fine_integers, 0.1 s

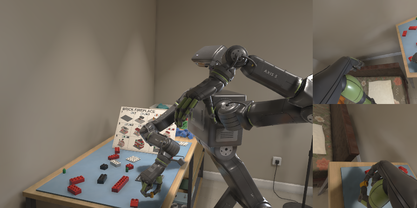R 356 161 841, 0 0 -100, 94 35 0, 3, tips 18 33 106, 18 59 108, 6 44 64, -10 41 58, -21 41 52. L 275 404 1228, 0 0 -100, -100 0 0, 96, tips 15 12 123, 21 -106 124, 4 -106 125, -13 -107 122, -28 -104 102. Base. Camera 567 1095 1410, -23 -96 -18, -97 23 3
35644,16107,84134,17934,25729,-33,330,1792,3305,10622,1823,5877,10783,649,4392,6410,-976,4097,5757,-2149,4057,5223,27548,40416,122764,22201,-22196,28,9600,1502,1199,12308,2111,-10567,12423,399,-10620,12530,-1256,-10690,12154,-2815,-10437,10222,0,0,0

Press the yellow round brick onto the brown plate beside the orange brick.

34857,11735,85282,17931,25737,-71,0,1762,3837,10392,1943,5229,10477,647,4389,6310,-985,4114,5738,-2139,4132,5126,27546,40310,122798,22199,-22196,16,9600,1501,1197,12309,2112,-10565,12424,399,-10619,12530,-1257,-10691,12154,-2816,-10436,10223,3,6,-1
